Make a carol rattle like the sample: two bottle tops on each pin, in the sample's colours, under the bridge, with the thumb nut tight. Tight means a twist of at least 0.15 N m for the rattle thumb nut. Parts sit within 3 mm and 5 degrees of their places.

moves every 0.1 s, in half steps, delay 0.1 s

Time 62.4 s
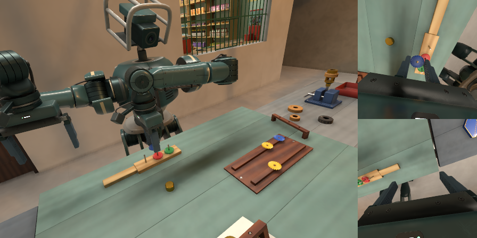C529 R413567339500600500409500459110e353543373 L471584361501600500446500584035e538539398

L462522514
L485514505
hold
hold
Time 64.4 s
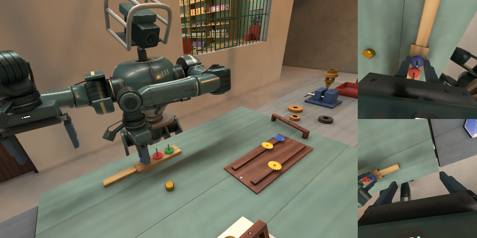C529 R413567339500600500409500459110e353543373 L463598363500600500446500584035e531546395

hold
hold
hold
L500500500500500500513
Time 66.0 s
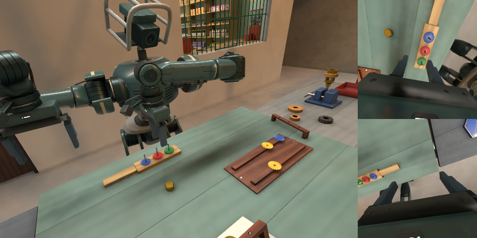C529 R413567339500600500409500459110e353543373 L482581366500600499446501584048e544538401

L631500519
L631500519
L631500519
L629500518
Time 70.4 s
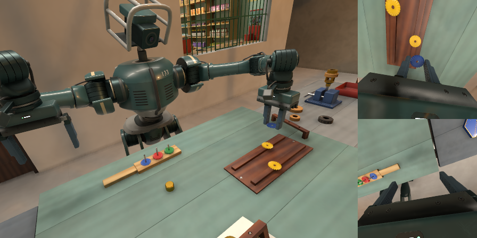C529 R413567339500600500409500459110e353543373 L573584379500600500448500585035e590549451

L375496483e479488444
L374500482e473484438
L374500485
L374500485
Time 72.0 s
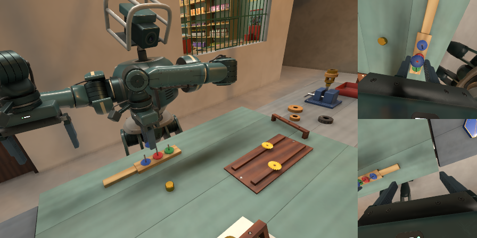C529 R413567339500600500409500459110e353543373 L468584364500600501447499585035e537539398

L479518496
L493508499
hold
hold
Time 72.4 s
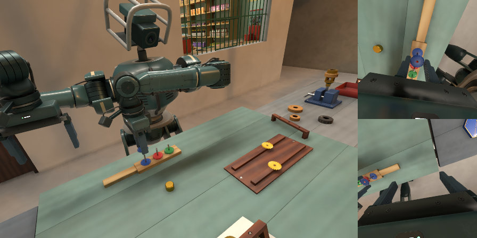C529 R413567339500600500409500459110e353543373 L464587364500600500447499585035e531541396

L499512499
L499524499499498499500
L499532499
L497532500500500500500
L497532500
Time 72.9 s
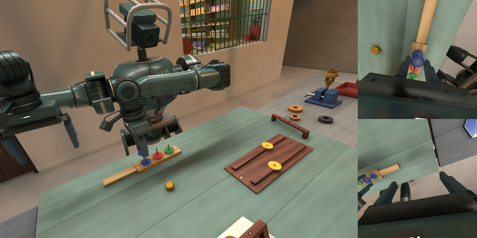C529 R413567339500600500409500459110e353543373 L463591363500600500446500584035e531542396

L500532500
L500530500
L500528500
L500520500
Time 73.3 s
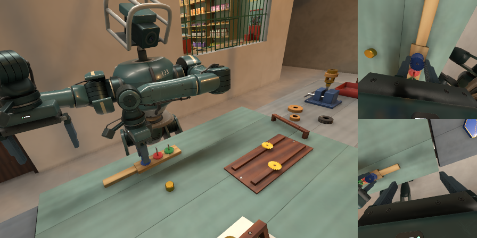C529 R413567339500600500409500459110e353543373 L463597363500600500446500584035e531545395

L501514501
hold
hold
L501498501
L501490501500500500504
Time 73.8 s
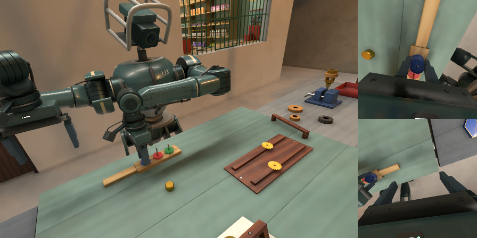C529 R413567339500600500409500459110e353543373 L463598363500600500446500584035e531546395

L499480499495500509500
L496478499489500517500
L496484499486500523500
L496492499485500527500
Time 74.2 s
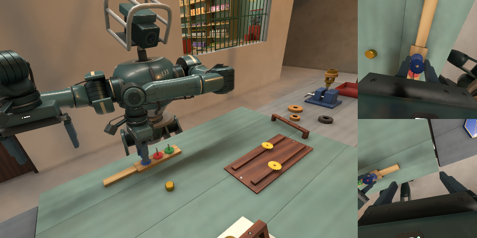C529 R413567339500600500409500459110e353543373 L463595363492600494446500584035e534545396

L494496497484500529500
L494496497482500527500
L496498499482500527500
L496496499482502530500
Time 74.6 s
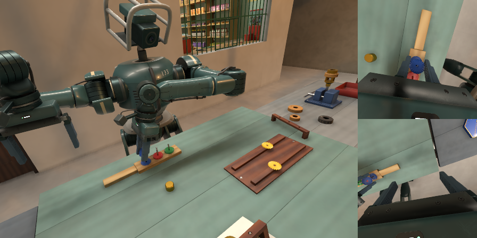C529 R413567339500600500409500459110e353543373 L462594362473595482446501584035e545549399

L496498499482502530500
L496498499484500529500
L496498499485500527500
L496498499485500527500
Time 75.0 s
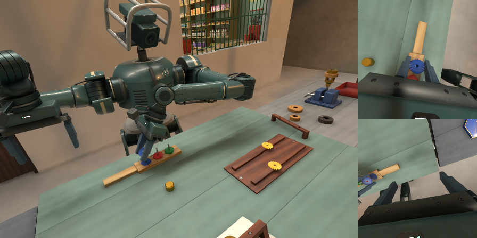C529 R413567339500600500409500459110e353543373 L461593362454584470446500584035e555557404

L497500500485500524500
L497500500486500520500
L497500500492500514500
L499500501497500506500
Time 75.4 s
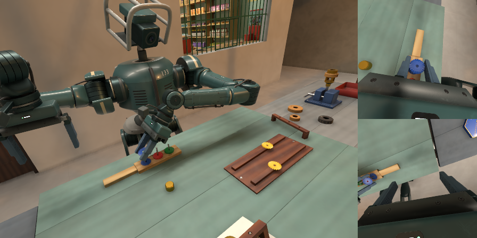C529 R413567339500600500409500459110e353543373 L461593362441571462446500584035e562565409

L500500500
hold
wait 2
L503502497
L504504496
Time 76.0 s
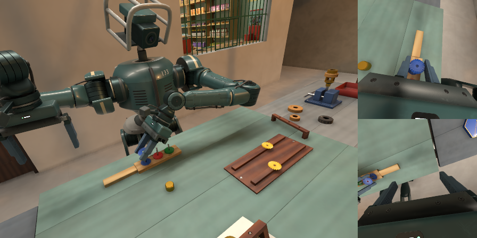C529 R413567339500600500409500459110e353543373 L460593362440571462446500584035e562566410

L506506497
L504508498
L501506499
hold
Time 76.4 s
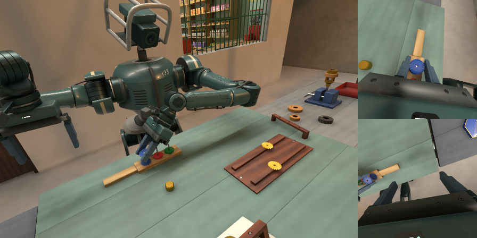C529 R413567339500600500409500459110e353543373 L461594361440571462446500584035e563566410

hold
hold
L500504500
L500508500
L500512500
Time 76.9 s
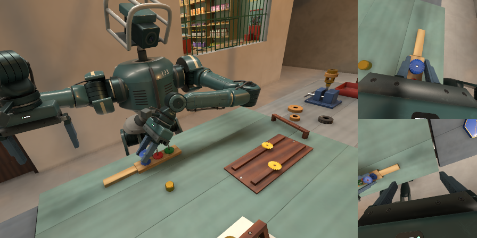C529 R413567339500600500409500459110e353543373 L461595361440571462446500584035e563567410

L500512500
L500512500
L500510500
hold
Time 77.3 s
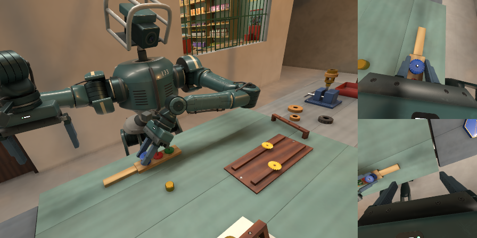C529 R413567339500600500409500459110e353543373 L461597361440571462446500584035e563568411

L500502500
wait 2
L500500500500500500510
L500500500500500500508
hold
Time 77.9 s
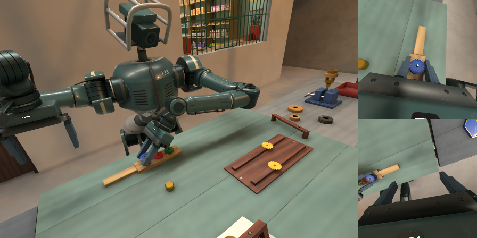C529 R413567339500600500409500459110e353543373 L461598361440571462446500584035e563569411

hold
L500492500
L500478500
L504450501503498500500
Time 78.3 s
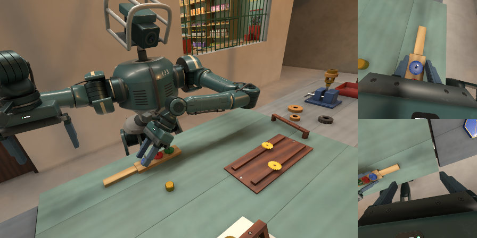C529 R413567339500600500409500459110e353543373 L461597361440571462446500584043e563569411

L514420502504492501500
L546418510510482501500
L588440520516474504500e556462548
L621468529518468504500e580474579
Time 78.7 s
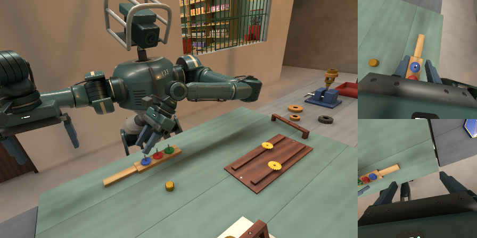C529 R413567339500600500409500459110e353543373 L465584362442572461441496581043e565561411

L634488533520466502500e580490593
L634498533523466499500e572494596
L635504535523466499500
L637502533524466498500
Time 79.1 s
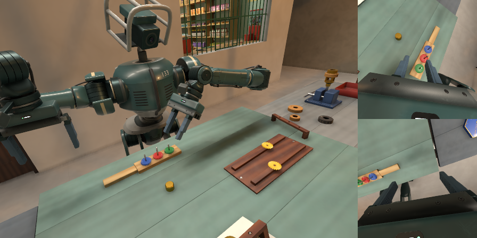C529 R413568339500600500409500459110e353544373 L492579369450576459424485563043e581558430

L637506536524466498500
L638504535524466495500
L638504535524466492500e524486591
L638504535524468492500
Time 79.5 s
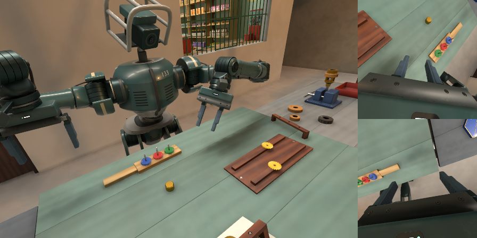C529 R413567339500600500409500459110e353544373 L521580377462584461411477539043e590557451

L638506537525468491500
L638506537525468491500
L638502537527470489500
L638502537525470488500
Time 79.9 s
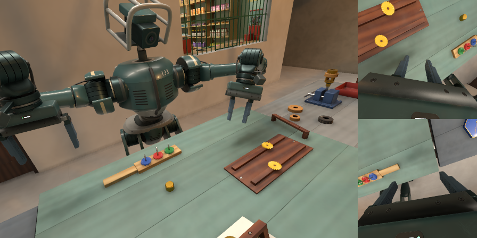C529 R413567339500600500409500459110e353543373 L550580385475592469403478513043e592555467

L640504539527470487500
L640504539526472484500
L640506539526474484500
L633514538526474484500e499492501
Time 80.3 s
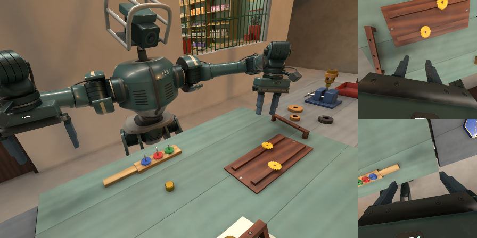C529 R413567339500600500409500459110e353543373 L579581394488598483402485489043e592554473

L620528534524478484500
L590536525518484487500
L550538514511490491500
L520528505
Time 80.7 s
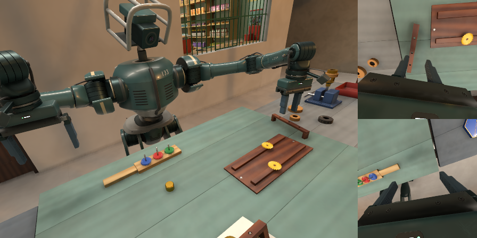C529 R413567339500600500409500459110e353543373 L603586401498600498404497472043e592554473

L507514501
hold
hold
L500514497
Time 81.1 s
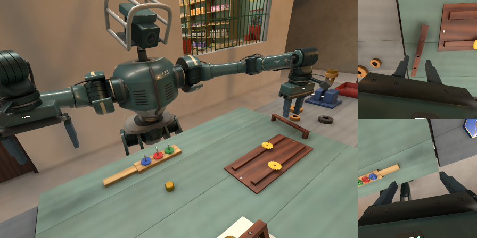C529 R413567339500600500409500459110e353543373 L606589402500600500405500470043e592554473

L498528496
L497540497
L499546499
L500540500
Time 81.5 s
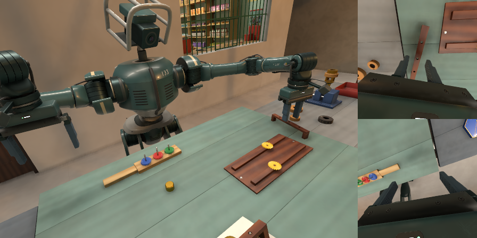C529 R413567339500600500409500459110e353543373 L605594401500600500405500470043e592556474

L500528500
L499514499
hold
hold
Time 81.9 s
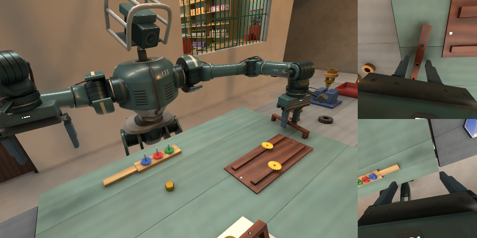C529 R413567339500600500409500459110e353543373 L605601401500600500405500470043e592557474

hold
L500498500500500500467
hold
L500500500
hold
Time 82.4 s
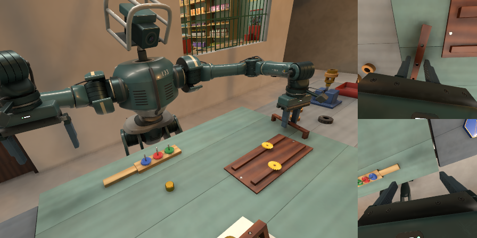C529 R413567339500600500409500459110e353543373 L605601401500600500405500470030e592557474

hold
hold
L500492500
L500480500
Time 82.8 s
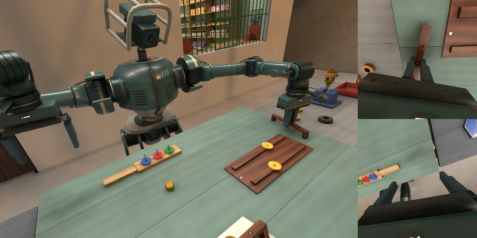C529 R413567339500600500409500459110e353543373 L605601401500600500405500470016e592557474

L500454500500502500500
L499424499500506500500
L476412494500516500500
L433424486500526500492
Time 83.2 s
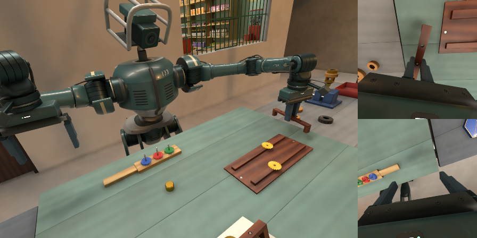C529 R413567339500600500409500459110e353543373 L605591401500600500404500472016e592555473

L396448479501532499500
L381474475503534500500e498484465
L373492474501534501500
L373500474500534503500e495480456
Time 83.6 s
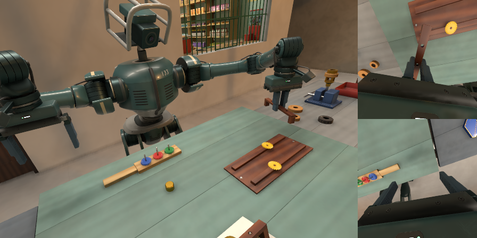C529 R413567339500600500409500459110e353543373 L586579397501600500400501493016e592552467

L371502474500536503500e492480445
L371500474501536501500e487476435
L373502474500534500500e481470430
L373500474499534501500e474470423
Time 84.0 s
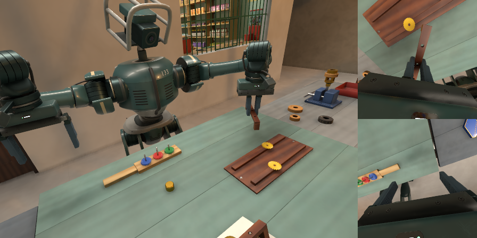C529 R413567339500600500409500459110e353543373 L559579391501600500402501519016e591547455

L373500474500536503500
L373502474501536501500
L373500474500534500500
L373500474499534501500
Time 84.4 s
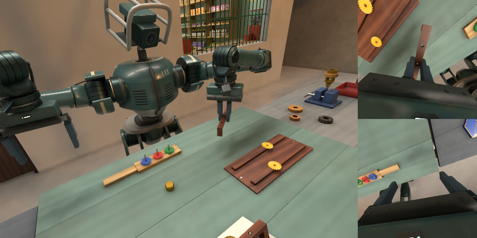C529 R413567339500600500409500459110e353543373 L532579385501600501410500544016e583542437

L375500472499534501500
L375500472500534500500e417480413
L373500471500534500500
L373502474499536501500
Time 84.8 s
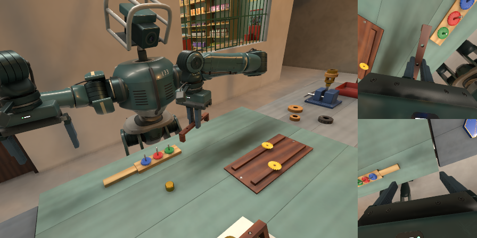C529 R413567339500600500409500459110e353543373 L505579379501600500424500565016e568539417

L381506475499534501500
L390512476499528501500
L417518479500520500500
L450522489500512500500
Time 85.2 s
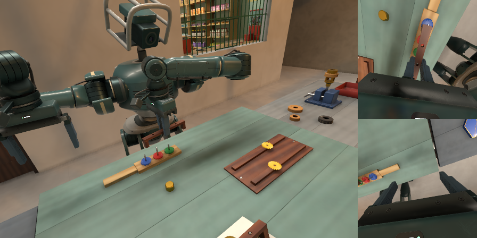C529 R413567339500600500409500459110e353543373 L480580374501600500441500581016e548538403

L479518493499506501500
hold
hold
hold
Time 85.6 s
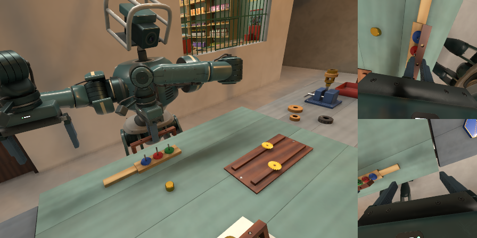C529 R413567339500600500409500459110e353543373 L473584372500600500447500585016e542539400

L501510496
L503522491
L501532487
L501536487
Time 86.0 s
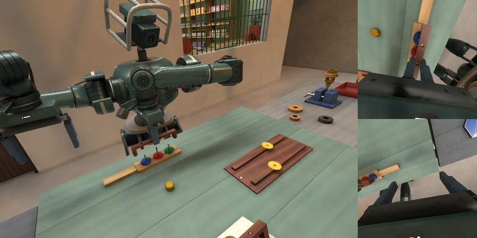C529 R413567339500600500409500459110e353543373 L473587371500600500446500584016e542540399

L500532492
L501524496
L500520500
L500520500
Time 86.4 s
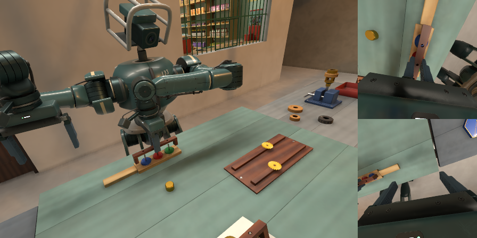C529 R413567339500600500409500459110e353543373 L473593369500600500446500584016e542544399

L500524500501500501500
L500518500
hold
hold
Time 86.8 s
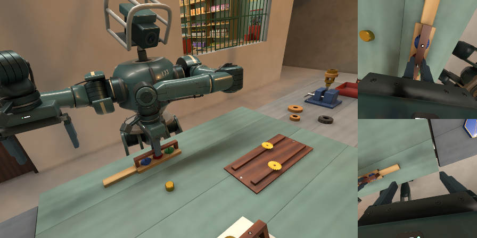C529 R413567339500600500409500459110e353543373 L473597369500600500446500584016e542546399

hold
hold
R500500500500500500460 L500500500500500500540
R500500500500500500460 L500500500500500500540
R500500500500500500460 L500500500500500500540
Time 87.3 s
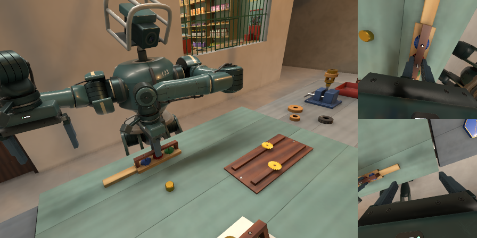C529 R413567339500600500409500459102e353543373 L473597369500600500446500584024e542546398

R500500500500500500460 L500500500500500500539
R500500500500500500460
R500500500500500500462
hold
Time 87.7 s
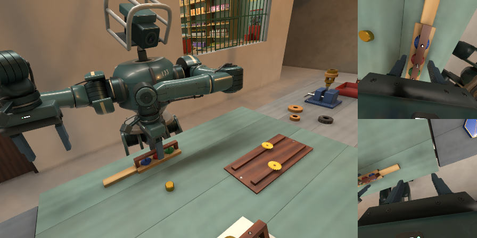C529 R413567339500600500409500459066e353543373 L473597369500600500446500584060e542546398

hold
hold
hold
R503500500 L501500501499500501500
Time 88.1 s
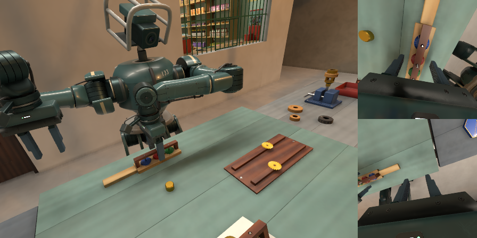C529 R413567339500600500409500459042e353543373 L473597369500600500446500584068e542546398

R511502500500498500500 L509500505493500510500
R528506499500494500500 L514500511486500523500
R557512499500488500500 L522502515480500536500
R581518497500482500500 L525502518474500545500
